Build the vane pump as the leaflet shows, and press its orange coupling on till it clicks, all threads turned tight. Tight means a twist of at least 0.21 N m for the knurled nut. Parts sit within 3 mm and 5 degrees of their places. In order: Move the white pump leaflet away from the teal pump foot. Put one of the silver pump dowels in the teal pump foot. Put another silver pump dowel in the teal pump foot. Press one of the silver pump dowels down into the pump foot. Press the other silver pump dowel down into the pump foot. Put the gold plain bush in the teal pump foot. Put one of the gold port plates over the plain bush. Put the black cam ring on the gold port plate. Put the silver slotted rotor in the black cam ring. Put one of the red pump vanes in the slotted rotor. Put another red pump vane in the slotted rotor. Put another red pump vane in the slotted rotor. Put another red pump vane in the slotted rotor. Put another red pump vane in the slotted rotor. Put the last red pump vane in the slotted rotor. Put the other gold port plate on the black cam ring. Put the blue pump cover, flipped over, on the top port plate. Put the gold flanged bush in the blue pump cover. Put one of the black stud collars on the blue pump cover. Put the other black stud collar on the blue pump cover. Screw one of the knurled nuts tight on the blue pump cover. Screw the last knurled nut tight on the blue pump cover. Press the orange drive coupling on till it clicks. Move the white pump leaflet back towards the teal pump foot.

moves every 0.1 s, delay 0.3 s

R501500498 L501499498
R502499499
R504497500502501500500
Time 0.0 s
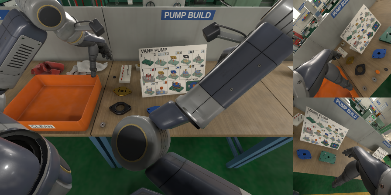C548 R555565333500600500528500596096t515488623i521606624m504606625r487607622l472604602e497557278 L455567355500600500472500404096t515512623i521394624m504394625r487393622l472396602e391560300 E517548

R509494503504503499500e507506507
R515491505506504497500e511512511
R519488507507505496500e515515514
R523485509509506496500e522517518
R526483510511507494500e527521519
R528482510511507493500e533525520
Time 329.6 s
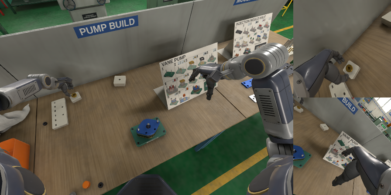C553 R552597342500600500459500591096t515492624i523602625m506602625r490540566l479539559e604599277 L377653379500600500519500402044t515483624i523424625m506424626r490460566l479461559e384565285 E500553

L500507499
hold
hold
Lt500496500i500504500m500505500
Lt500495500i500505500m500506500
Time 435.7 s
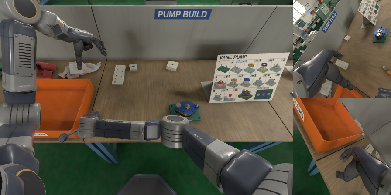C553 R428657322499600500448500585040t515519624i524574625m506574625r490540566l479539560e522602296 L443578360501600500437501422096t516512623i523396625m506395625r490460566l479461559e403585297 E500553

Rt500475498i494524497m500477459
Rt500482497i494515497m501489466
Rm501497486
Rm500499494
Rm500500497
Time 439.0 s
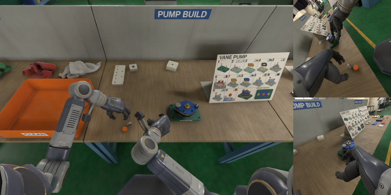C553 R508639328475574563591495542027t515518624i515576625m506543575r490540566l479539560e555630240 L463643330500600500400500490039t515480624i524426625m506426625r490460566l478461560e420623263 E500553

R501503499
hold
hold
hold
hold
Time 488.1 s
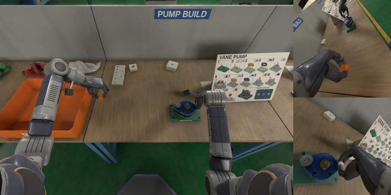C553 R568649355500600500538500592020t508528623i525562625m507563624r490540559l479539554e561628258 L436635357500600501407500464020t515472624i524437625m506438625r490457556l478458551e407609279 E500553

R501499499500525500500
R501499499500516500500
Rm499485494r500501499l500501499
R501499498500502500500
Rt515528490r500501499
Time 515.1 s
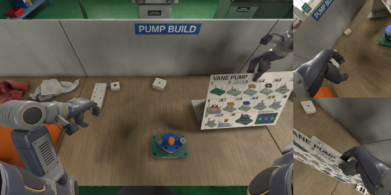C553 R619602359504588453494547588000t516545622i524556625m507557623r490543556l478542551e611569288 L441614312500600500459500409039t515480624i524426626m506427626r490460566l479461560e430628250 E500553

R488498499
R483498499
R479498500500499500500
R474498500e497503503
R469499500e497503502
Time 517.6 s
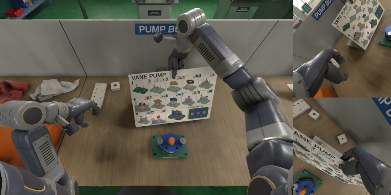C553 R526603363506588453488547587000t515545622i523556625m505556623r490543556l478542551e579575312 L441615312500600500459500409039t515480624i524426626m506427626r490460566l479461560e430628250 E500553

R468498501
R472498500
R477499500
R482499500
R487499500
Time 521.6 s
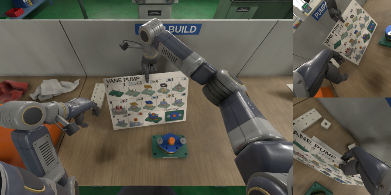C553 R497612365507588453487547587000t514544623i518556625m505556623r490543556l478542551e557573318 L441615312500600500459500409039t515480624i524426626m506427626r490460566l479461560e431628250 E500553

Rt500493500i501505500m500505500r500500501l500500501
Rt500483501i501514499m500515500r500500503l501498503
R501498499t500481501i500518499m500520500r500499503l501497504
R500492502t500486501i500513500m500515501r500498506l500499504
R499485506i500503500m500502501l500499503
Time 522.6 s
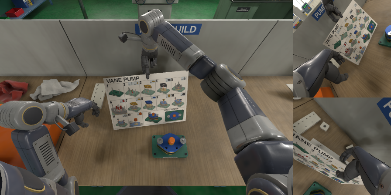C553 R497604369507588453487548587041t515520625i524575625m506576625r490541564l478539557e554569319 L441615312500600500459500409039t515480624i524426626m506427626r490460566l479461560e431628250 E500553

R531482477505503501500e543509496
R541488467506503501500l500500501e556513491
R547488461506503501500e564502485
R549490458506504501500e570489477
R549493457507505500500e570478469
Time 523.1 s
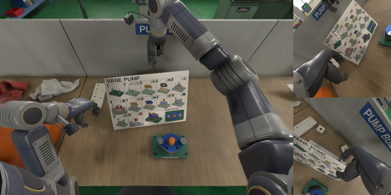C553 R506589367505591458489542590040t515519624i524574625m506574625r490541566l479539560e560562320 L441615312500600500459500409039t515480624i524426626m506427626r490460566l479461560e431628250 E500553

R549498457507505500500e568477459 Le499500501
R550502457507504500500e560491453
R550504459508504500500e550507450
R548505461508505500500e543516447
R543505465507504500500e533517448
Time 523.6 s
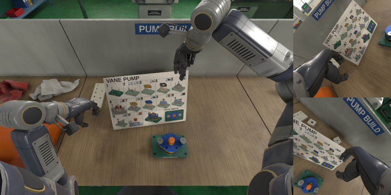C553 R533586346502596471496529596040t515519624i524574625m506574625r490541566l479539560e596556306 L441615312500600500459500409039t515480624i524426626m506427626r490460566l479461560e430628250 E500553

R537505469506504500500e526517449
R531504474505503500500
R526503478505502500500
R520502483504502499500
R514501488502502499500
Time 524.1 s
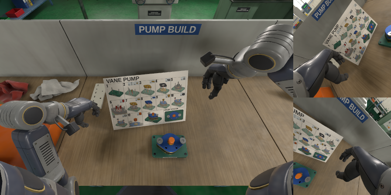C553 R556589328499599486504514599040t515519624i524574625m506574625r490541566l479539560e619564277 L441615313500600500459500409039t515480624i524426626m506427626r490460566l479461560e430628250 E500553

R508500493501501500500
hold
R500500498
hold
R499499499
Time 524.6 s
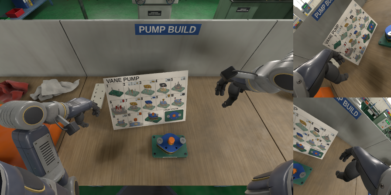C553 R565590322499600491507509599040t515519624i524574625m506574625r490541566l479539560e623570261 L441615313500600500459500409039t515480624i524426626m506427626r490460566l479461560e430628250 E500553

R499499499
hold
hold
hold
hold
hold
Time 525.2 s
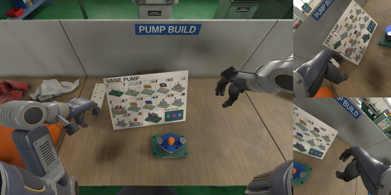C553 R565590322499600491507509599040t515519624i524574625m506574625r490541566l479539560e623570261 L441615313500600500459500409039t515480624i524426626m506427626r490460566l479461560e430628250 E500553

hold
hold
hold
hold
hold
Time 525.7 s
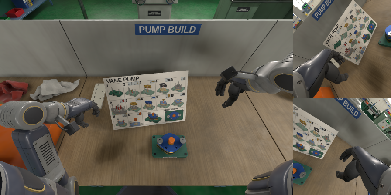C553 R565590322499600491507509599040t515519624i524574625m506574625r490541566l479539560e623570261 L441615313500600500459500409039t515480624i524426626m506427626r490460566l479461560e430628250 E500553

done
